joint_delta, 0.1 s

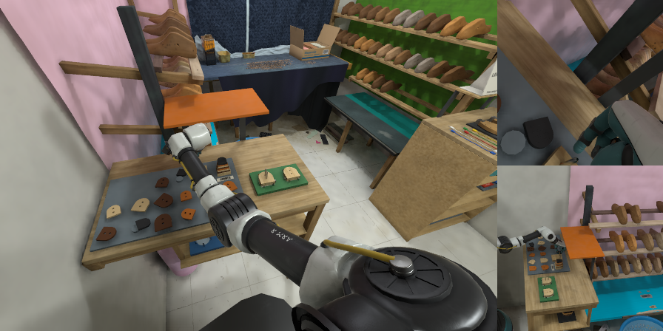R joints 51 -7 50 -6 -64 3, 697 -160 60, 0 1 -100, 100 3 0, 7, tips 15 31 124, 16 63 126, 6 44 74, -10 40 66, -22 39 59. Torso joints 457. Base. Head -31 44. Camera 63 -46 624, 62 -38 -69, -52 -85 0

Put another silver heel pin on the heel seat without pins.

R499500501500500500496t500504500i500495500m500500500r500500500l500500499 B500500500
